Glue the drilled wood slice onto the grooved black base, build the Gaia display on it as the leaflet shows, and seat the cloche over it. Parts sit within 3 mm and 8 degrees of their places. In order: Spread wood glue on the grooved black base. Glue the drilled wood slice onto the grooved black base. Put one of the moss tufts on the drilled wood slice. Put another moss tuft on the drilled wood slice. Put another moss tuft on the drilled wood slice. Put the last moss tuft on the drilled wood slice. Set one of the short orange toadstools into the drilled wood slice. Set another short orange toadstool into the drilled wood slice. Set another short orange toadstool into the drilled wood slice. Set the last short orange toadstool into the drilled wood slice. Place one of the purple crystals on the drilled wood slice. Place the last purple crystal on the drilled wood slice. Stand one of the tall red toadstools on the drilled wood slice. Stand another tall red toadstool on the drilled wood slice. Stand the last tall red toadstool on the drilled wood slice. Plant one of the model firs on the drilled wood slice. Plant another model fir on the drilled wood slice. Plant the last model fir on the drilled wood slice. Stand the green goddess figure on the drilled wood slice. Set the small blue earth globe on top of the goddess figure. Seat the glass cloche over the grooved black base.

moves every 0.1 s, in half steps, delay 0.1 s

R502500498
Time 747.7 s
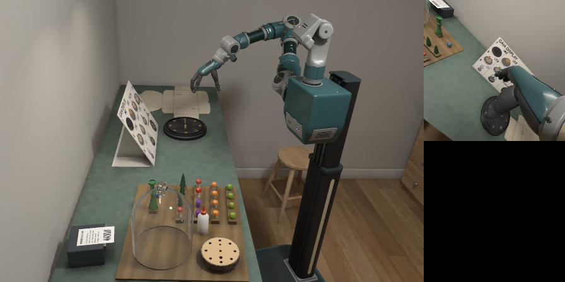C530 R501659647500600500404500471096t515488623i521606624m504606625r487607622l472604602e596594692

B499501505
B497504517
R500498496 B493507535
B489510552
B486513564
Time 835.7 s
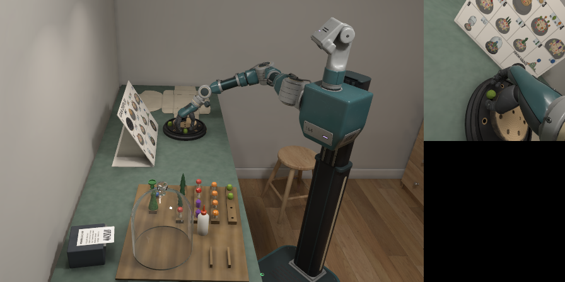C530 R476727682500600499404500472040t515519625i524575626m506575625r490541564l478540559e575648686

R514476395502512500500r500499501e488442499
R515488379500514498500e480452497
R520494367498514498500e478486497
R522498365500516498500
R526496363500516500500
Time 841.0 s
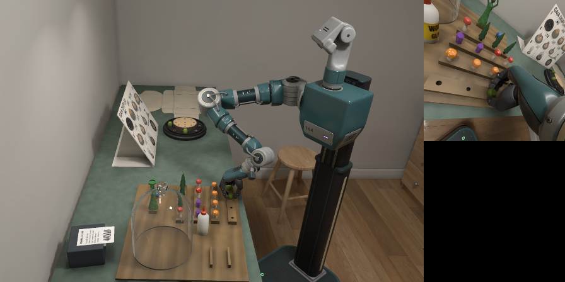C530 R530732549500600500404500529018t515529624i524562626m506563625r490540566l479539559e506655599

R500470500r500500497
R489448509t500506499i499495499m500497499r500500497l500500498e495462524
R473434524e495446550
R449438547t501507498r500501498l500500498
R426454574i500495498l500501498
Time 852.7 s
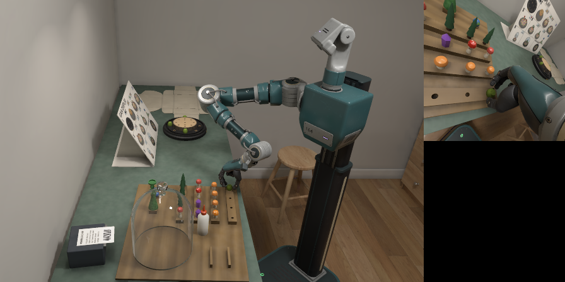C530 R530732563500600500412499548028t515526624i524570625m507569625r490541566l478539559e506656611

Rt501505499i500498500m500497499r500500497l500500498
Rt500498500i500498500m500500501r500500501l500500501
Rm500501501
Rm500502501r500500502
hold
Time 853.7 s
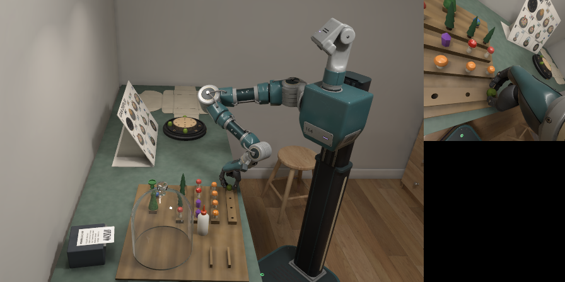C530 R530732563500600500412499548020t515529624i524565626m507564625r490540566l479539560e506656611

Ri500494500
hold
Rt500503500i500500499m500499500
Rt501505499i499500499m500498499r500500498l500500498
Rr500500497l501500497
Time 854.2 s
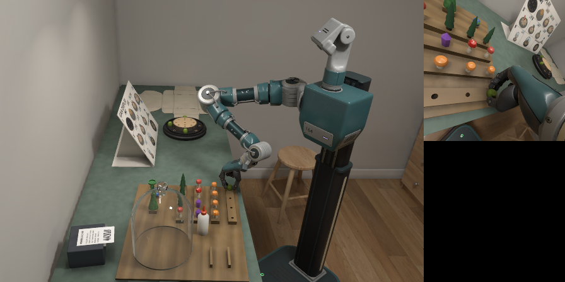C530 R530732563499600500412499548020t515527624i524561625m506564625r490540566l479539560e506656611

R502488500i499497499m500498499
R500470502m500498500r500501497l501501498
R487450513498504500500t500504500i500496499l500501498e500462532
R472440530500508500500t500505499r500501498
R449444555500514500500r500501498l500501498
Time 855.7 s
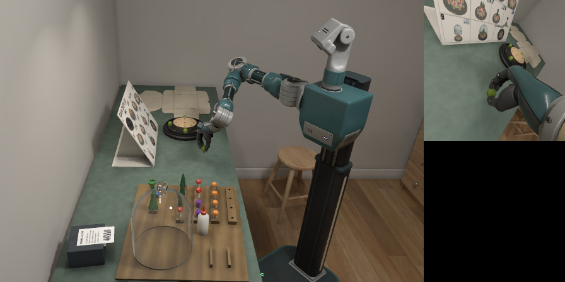C530 R500719623500600500445500583018t515529624i524561625m507563625r490543558l478541553e540642672

R484500637500530500500
R486500637502532500500
R488500638502532500500
R490500638502530502500e563502520
R492500638500530502500e553502515
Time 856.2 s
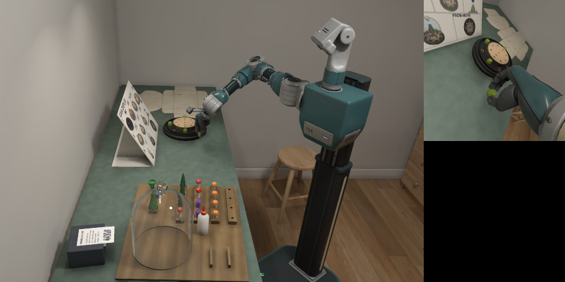C530 R496719658500600500469500595017t515529624i524561625m506563625r490542557l478542552e562642683

R496500638500530502500e543504511
R498500638502530500500e532500508
R500502632502528500500e518506503
R501506620502526500500
R502514596502520502500
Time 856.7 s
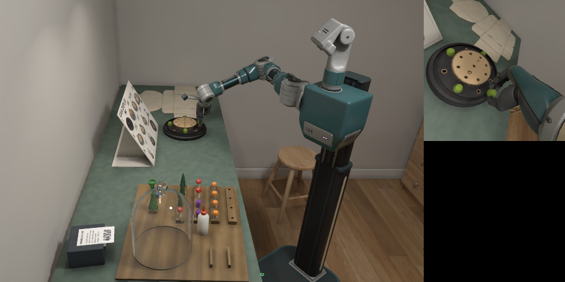C530 R495720693500600499494501600017t515529624i524561625m506563625r490542557l478542552e573642686

R504526564502514500500
R502524532502508500500
R499512510
R500502500
hold
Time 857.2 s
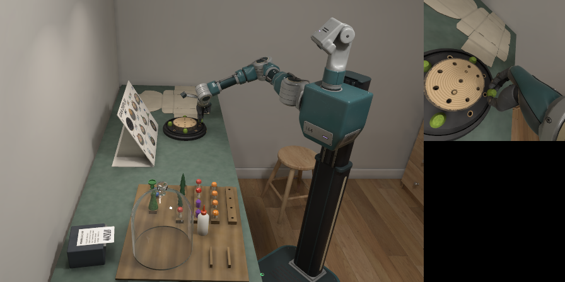C530 R495724705500600500503500600017t515529624i524561625m506563625r490542557l478542552e572643686

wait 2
R500500498
R498502500
R496506500498500500500
R496508500498500498500
R498510498
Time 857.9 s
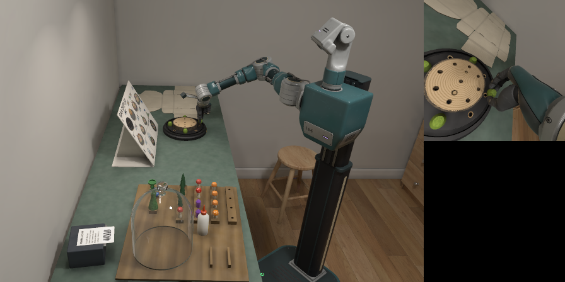C530 R495725705500600500503500600017t515529624i524561625m506563625r490542557l478542552e571643686

R500510498
R500512498
R500512498
R500512498
R502510498
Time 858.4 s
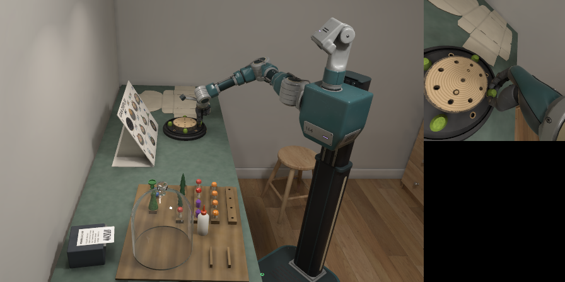C530 R494728706501600500503500600017t515529624i524561625m506563625r490542557l478542552e569644685

R502510498
R502508498t500507499m501496499l501500499
R500504498
hold
hold
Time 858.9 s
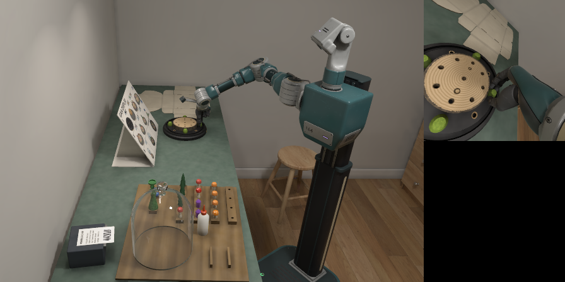C530 R494731706501600500503500600017t515529624i524561625m507562625r490542556l478542551e568644685

Rt500505499i500497500m500498499
Rt500501500i500499500m500499500
Rt500499500i500501500m500501500
Rt500498500i500502500m500502500
Rt500498500i500503500m500502500
Rt500498500i500503500m500503500
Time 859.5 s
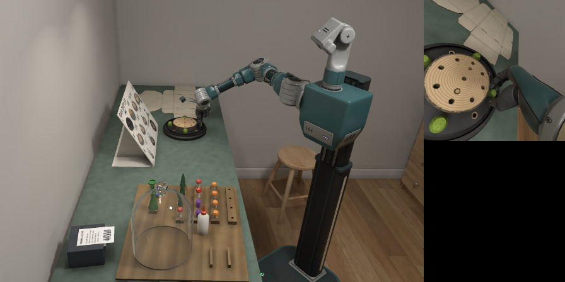C530 R494731706501600499503501600020t514527625i524562626m507564625r490542556l479542551e568644685

Rt500494500i500508500m500507500r500499502l500499501
Rt501492500i500511500m500509500r500497503l501497503
R502500498t501494500r500499506l500498505
Rr500499504l500499503
Rr500500503l500500502
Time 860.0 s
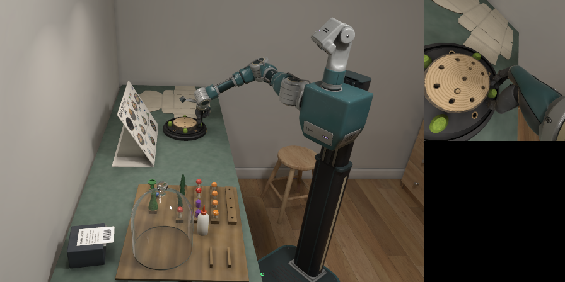C530 R494731706501600499503500600038t515520625i524573626m507573625r490540560l479539554e568644685

Rr500500502l500500502
Rr500500502
Rr500500502
R500492496r500500502l501500502
R500476494r500500502
R503458484500498500500
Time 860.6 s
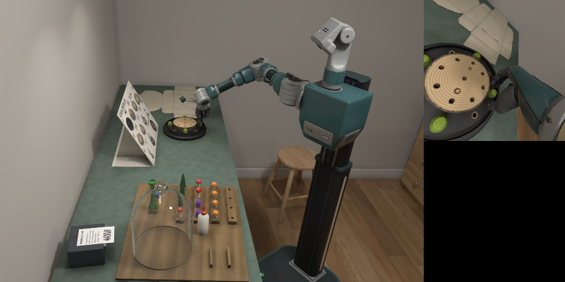C530 R494730705501600499503501600040t515519625i524575626m507574625r490540565l479539558e568644685

R506448458500494500500l500500501e522498505
R510450426500488500500
R512466395500482500500
R513482375500480500500
R514494363500478500500e478500495
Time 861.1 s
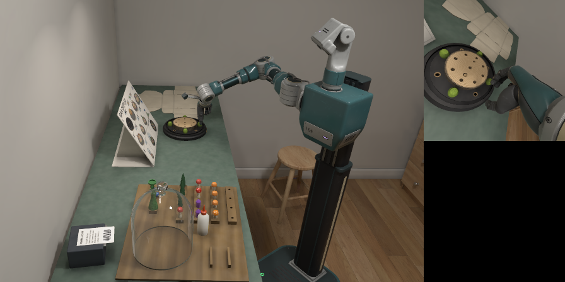C530 R496720689500600500494500600040t515519625i524575626m507574625r490540566l479539560e573642686

R512496360500478500500e466504492
R514498361498478500500e455506487
R514498361498478500500e445504485
R514498361498478500500e433506478
R516498363500478498500
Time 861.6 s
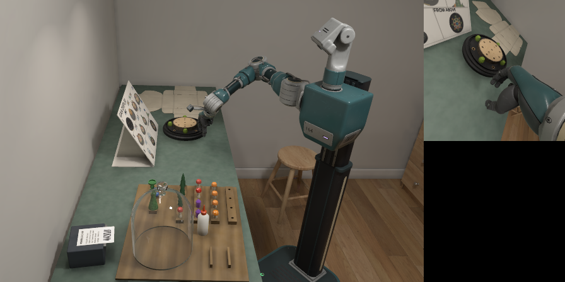C530 R500719655500600500475500597040t515519625i524575626m507574625r490540566l479539560e565642684

R514498363500478498500
R516500363500478500500
R514498363498478500500
R516498363498478500500
R516498365500478500500
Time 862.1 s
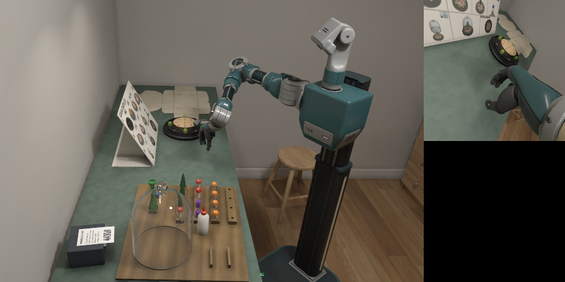C530 R503718620500600500457500590040t515519625i524575626m507574625r490540566l479539560e541642672

R516498365500478500500
R516498365498478498500e406498386
R516496365498478498500e417494377
R516496365500478500500
R516496363500478500500
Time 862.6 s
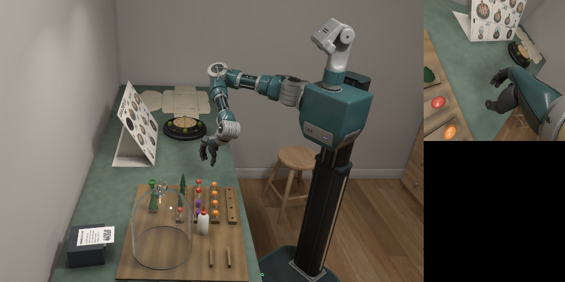C530 R507718586500600500440500580040t515519625i524575626m507574625r490540566l479539560e515641644

R516498365500478500500
R516498365498478500500e467500372
R516498365498478500500
R516496365498478502500
R518496365500478502500
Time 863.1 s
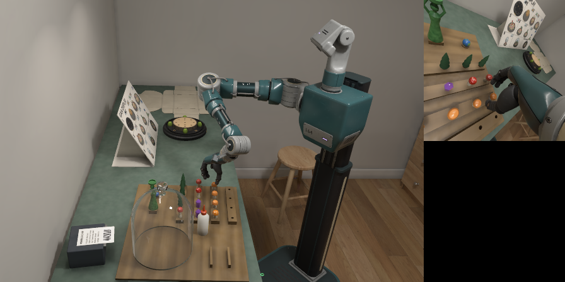C530 R511718552500600500426500568040t515519625i524575626m507574625r490540566l479539560e505642610

R518500369500478500500e509504382
R515504377498480500500e514500397
R512512397498484500500
R510524428498488500500
R507526456498492500500
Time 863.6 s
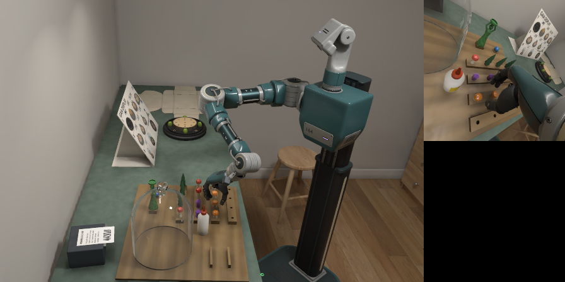C530 R514719521500600501416500555040t515519625i524575626m507574625r490540566l479539560e507644581

R503516482
hold
hold
R502500500
Rt500502500i500498500m499498500
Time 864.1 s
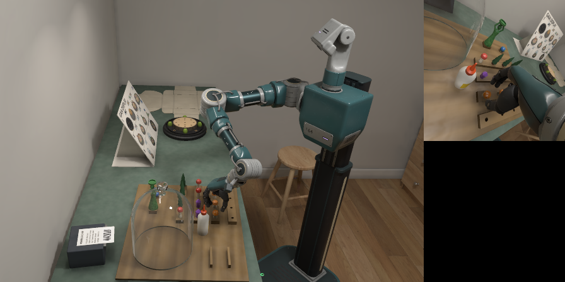C530 R515722518500600500415501552040t515519625i524575626m507574625r490540566l479539560e509646576

R502514502500500502500t500506500i500494500m499494500
R504530504t500503500i500497500m500497500
R506538504t500506499i500497499m500497499r500500499l500500499
R504532502t500502500i500498500m500498500r499500500l501500500
R502522500t500504499i500497499m500497499l500500499
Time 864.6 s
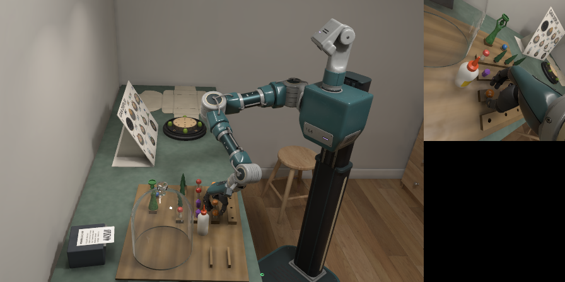C530 R515728518500600500415500552030t515524624i524570625m506570625r490540565l479539559e509649576

R502512498t500499500i500500501m500500501l500500501
Rt499500500i500499500m500501500
Rt500499500m500501500
Ri500499500
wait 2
Rt500503500i500496500m500497500
Rt500504500i500494499m500496500
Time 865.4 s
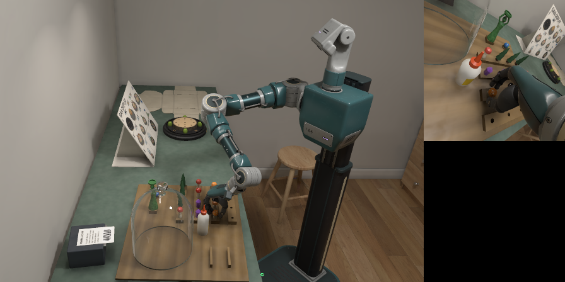C530 R515731518500600500415500552028t515525624i524568626m506569625r490540566l478539560e510651576

Ri500494499m500496500
Rt500503500i500495500m500496500
Rt500503500m500496500
Rt500499500i500501500m500496500
Rm500495500
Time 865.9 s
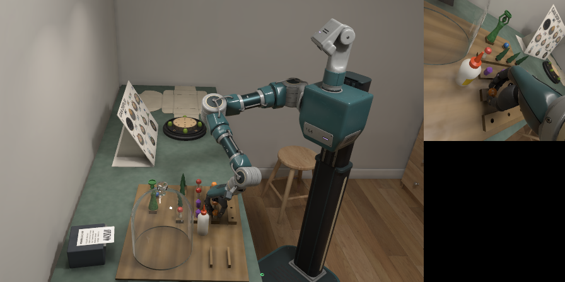C530 R515730518500600500415500552018t515529624i524561626m506563625r490540566l478539560e509651576

Rt500504499i499497499m500499499l500500499
Rt500508498i499495499r501500497l501500497
Rt500507499
R502494502t500505499i500497500r500500497
R502476504t501505499m500498499r500501498l500501498
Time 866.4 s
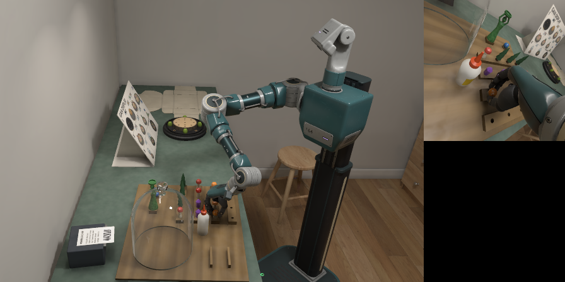C530 R515730518500600500415500552018t515529624i524561625m506563625r490540563l479539557e509651576

R499454510r500501498e493470512
R492436530i499496499r500501498l500501498e486456535
R485432557r500501498l500501498e480452565
R475442595502498500500t501506499r500501498e478460601
R465460618r500501498
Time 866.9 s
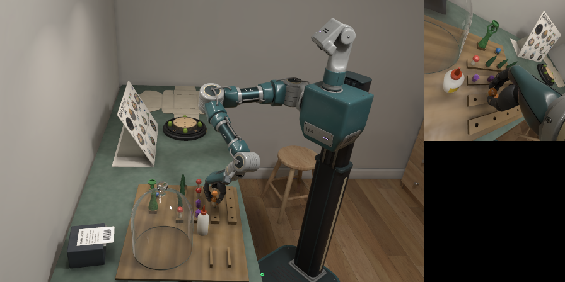C530 R512718526500600499415500552017t515529624i524561626m506562625r490541560l479541554e507643583

R460474632500498500500t502508498i499495498m500497499r499501498l500500499
R462484634500498500500i499494498r499501498l500500498e508482649
R462488632e519480653
R464492632502498500500r500500499e535492656
R462494632e551500659
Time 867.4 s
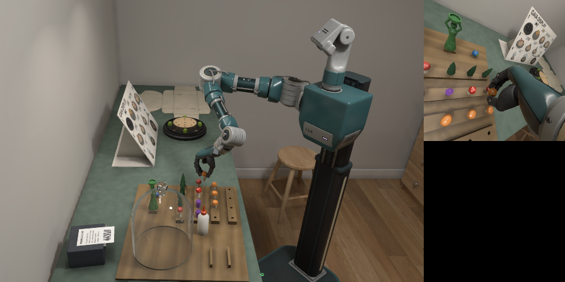C530 R501712559500600499414500550017t515530624i524561626m506562625r490543558l478541552e506637619

R462498634502498500500e567506654
R460500634500498500500
R462502634500498500500
R462502634500498500500
R460502632500498502500
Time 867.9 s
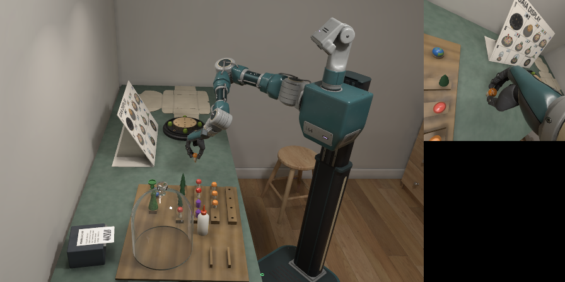C530 R491713594500600499413501549017t515530624i524561626m506562625r490542557l478541552e524639657

R460504632500498502500e617526591
R460504634502498502500e614530575
R460506634
R460506634500496500500
R460506634
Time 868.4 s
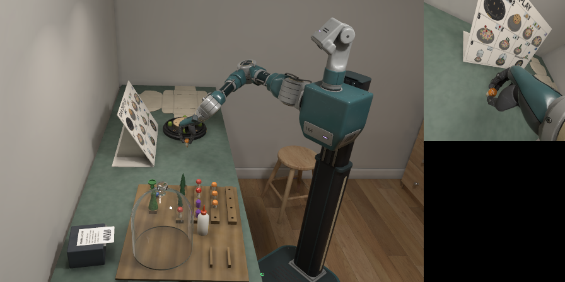C530 R480714628500600500412500547017t515530624i524561626m506562625r490542557l478541552e551646678

R460506634500498502500e565510524
R460506632
R460506634502498502500
R460506634
R460508630500498502500e502502500
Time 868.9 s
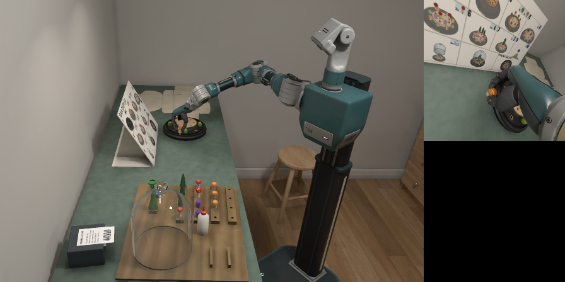C530 R469716662500600500411500545017t515530624i524561626m506562625r490542557l478541552e566647684

R463510618500498502500e494504498
R470518600e484502495
R480528569502498500500e476502493
R488528539
R493516514
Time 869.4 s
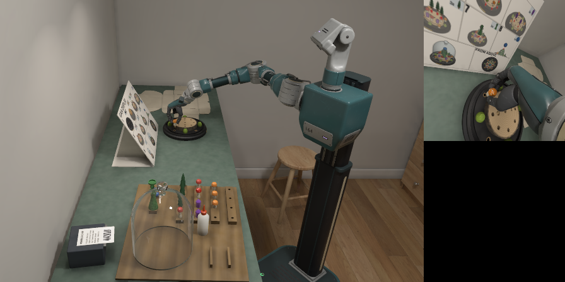C530 R462721687500600499410500543017t515530624i524561626m506562625r490542557l478541552e564647684

hold
Ri499494498m500498500r500501499l500501499
hold
hold
hold
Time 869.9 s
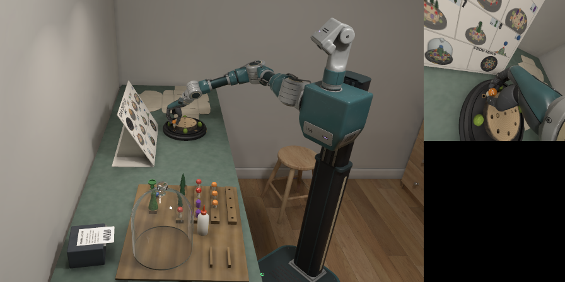C530 R461722688500600500410500543017t515530624i524560625m506562625r490543557l478542551e563647683

Rt501505499i499496499m500499500r500499501l501499501
R502500496
Rr500499502l501499502
hold
hold
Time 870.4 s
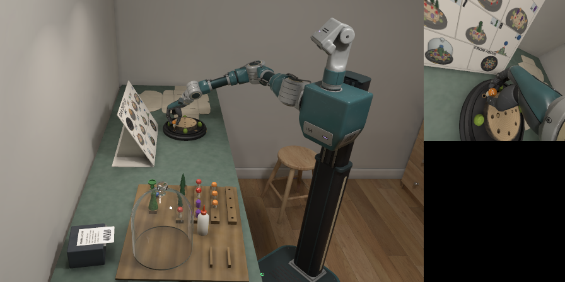C530 R461722688500600500410500543017t515529624i524561626m507563626r490542558l479541553e563647683

R502500496
R504504496504500504500
R504508494506500506500
R504510494
R504510496502500502500
R502512498
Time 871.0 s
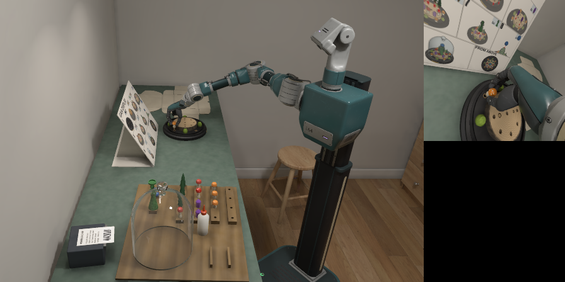C530 R461724688497600502410496543017t515529624i524561626m507562625r490542559l479541553e563647683

R502512498
R502510498
R502510498
R502510498
R500512498
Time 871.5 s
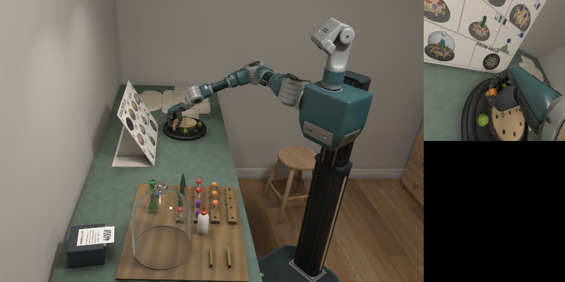C530 R461727688497600503410496543017t515529624i524561626m507562625r490542559l479541553e563648683

R502508498
hold
hold
R502500498
hold
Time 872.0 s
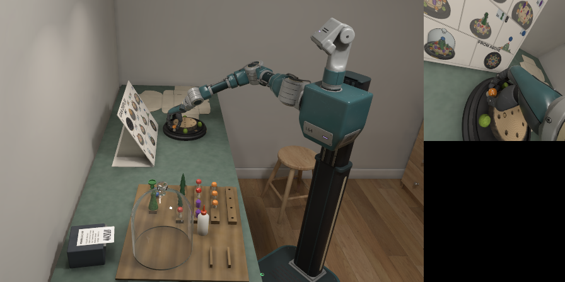C530 R461729688497600503410496543017t515529624i524561626m507562626r490542559l479541553e562648683

Rt501504499i499496499
Rt500501500i500499500m500499500
Rt500499500i500501500m500501500
Rt500499500i500502500m500502500
Rt500498500i500502500m500503500
Rt500498500i500503500m500503500
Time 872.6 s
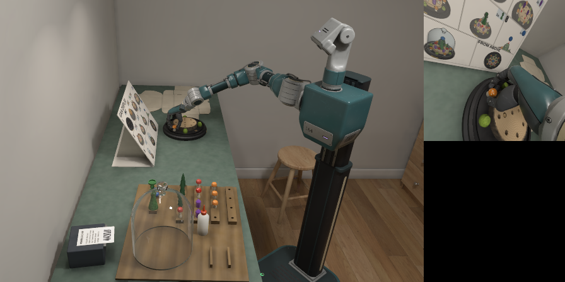C530 R461729688497600503410496543020t515528624i524562626m507563626r490542559l479541553e562648683

Rt500494500i500507500m500506500r500500501l500500501
Rt500491500i500512500m500510500r500500502l500500502
Rt500493500m500508500l500500503
Rt500497500r500500502l500500503
Rr500500502
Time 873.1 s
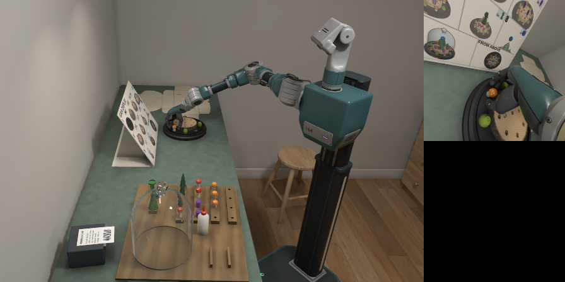C530 R461729688497600503410496543039t515520624i524573626m507574626r490542560l478541555e562648683

Ri499500500l500500502
R502494496r500500502
R504480492r500500502
R507464482l500499501
R513458457500498500500r500499501
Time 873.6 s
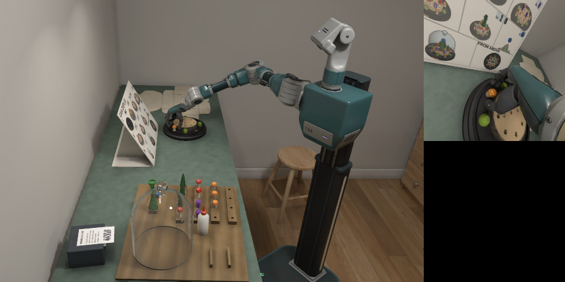C530 R462727687497600503410496543040t515519624i523575626m507575626r490542564l478540558e562648683

R520462427498496500500r500499501l501499501
R530474396496494500500r500499501e520504505
R535486376494494502500r500499501e512508503
R538494368494494502500r500499501e502508500
R538498368494494500500e486508495
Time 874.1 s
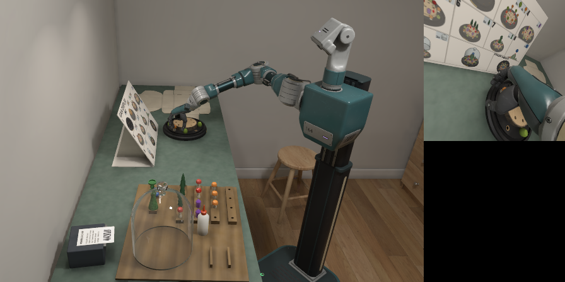C530 R468720665495600500408496540040t515519624i523575626m507575626r490540565l479539559e568648684

R538498366494494500500e478508493
R540496366494494500500
R542498368494492500500
R542498368494492500500
R540498368494494500500
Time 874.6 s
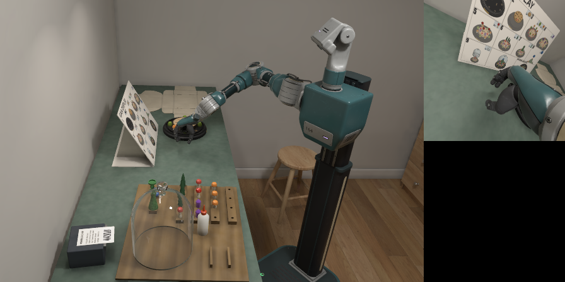C530 R478719632495600495406497535040t515519624i523575626m507575626r490540566l479539559e562648683

R542496368494494500500
R541496370494494500500e410474457
R543498370494494500500e403474442
R544500368494492500500
R543498370494492500500
